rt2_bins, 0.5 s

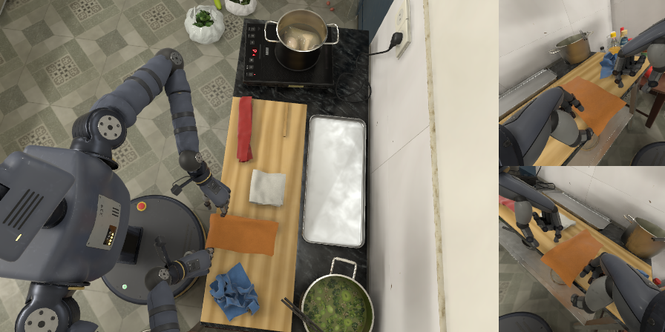R 325 -23 811, -7 29 -95, 96 28 2, 23, tips 15 20 124, 15 73 125, 7 44 75, -10 40 66, -21 39 60. L 355 118 816, -3 -33 -94, -91 40 -11, 23, tips 15 -21 125, 15 -73 126, 7 -44 74, -10 -40 66, -22 -40 59. Base. Camera 484 -89 2007, -2 31 -95, 99 11 1

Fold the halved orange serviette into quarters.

0 126 137 115 142 84 138 193 128 128 128 128 128 128 128 128 128 128 128 128 128 128 128 106 125 112 117 93 142 195 128 128 128 128 128 128 128 128 128 128 128 128 128 128 128 128 128 128
